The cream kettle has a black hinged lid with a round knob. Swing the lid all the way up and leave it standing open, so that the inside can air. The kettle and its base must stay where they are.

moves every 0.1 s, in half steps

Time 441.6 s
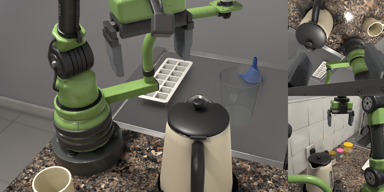C535 R499570370500600500407500464094

hold
R513510513500508500500
R536528533500518500500
R561552555500532500500
R580574572500542500500
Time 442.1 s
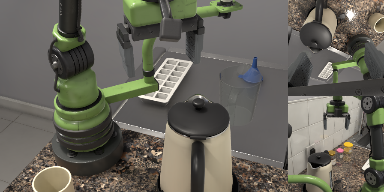C535 R504575375500600500403500474094

R588592579500550500500
R587606582500554500500
R577608574499550498500
R560600559499544498500
R540574540501532497500
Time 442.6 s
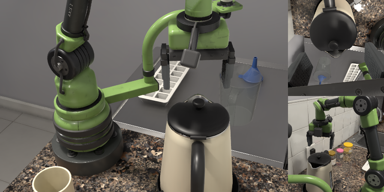C535 R519594389499600499400499506094

R522546522
hold
hold
hold
hold
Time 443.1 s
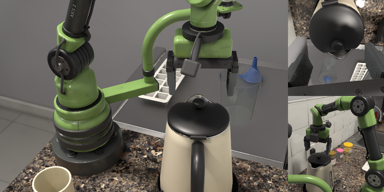C535 R521598391500600500401500511094

R499504498500500500460
R496524491500500500460
R493546486500500500460
R493554486500500500474
R495550489
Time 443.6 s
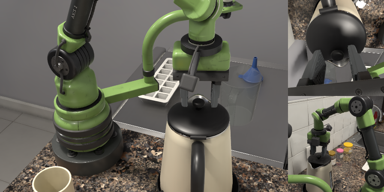C535 R520605389500600500401500512043

R497534495
hold
R499508498
hold
hold
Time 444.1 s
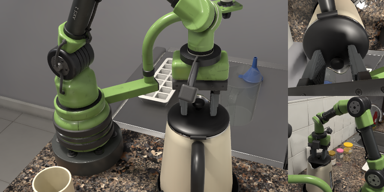C535 R520608388500600500401500511043

hold
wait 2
R500500500500500500460
R500500500500500500460
R500500500500500500460
hold
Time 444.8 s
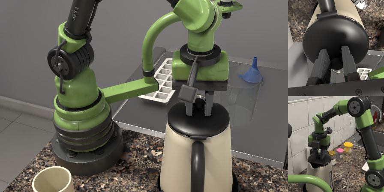C535 R520608388500600500401500511023

hold
hold
R500496500
R501490497
R498480492
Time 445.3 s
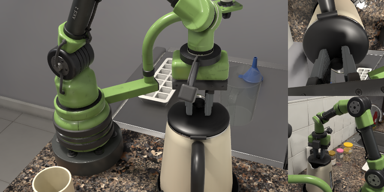C535 R520608388500600500401500511023

R497468486
R497460477
R496456469
R495456458
R493458450
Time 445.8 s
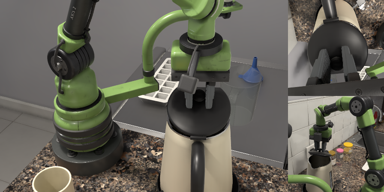C535 R519600383500600501401500511023

R492464444
R493472441
R492480439
R493490441
R493496445
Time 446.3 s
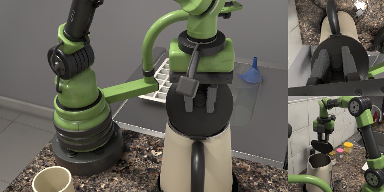C535 R518594372501600501401500511023

R493502454
R494504465
hold
hold
hold
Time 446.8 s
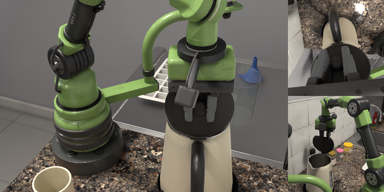C535 R518594367501600500401501512023

R499504498
hold
hold
R499502498498500501540
R499498498498500501540
R499482494498500501540
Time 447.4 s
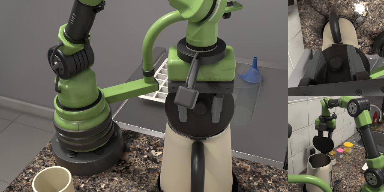C535 R517594367500600500401500512050

R499460489500500500540
R499428485500500500525
R499402485
R498396487
R498404492500500500500
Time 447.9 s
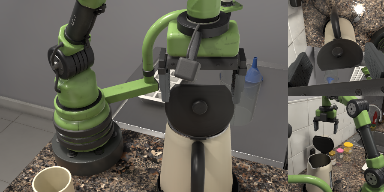C535 R517581364500600500401500511094

R500436496
R502464499
hold
hold
hold
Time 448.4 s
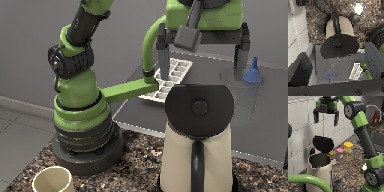C535 R517573364500600500401500511094

hold
hold
hold
hold
hold
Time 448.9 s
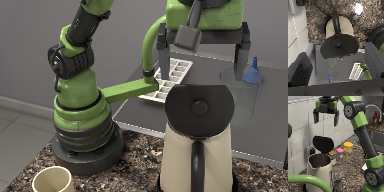C535 R517573364500600500401500511094

hold
hold
hold
hold
hold
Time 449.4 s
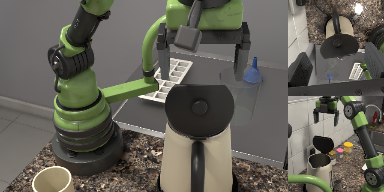C535 R517573364500600500401500511094

done
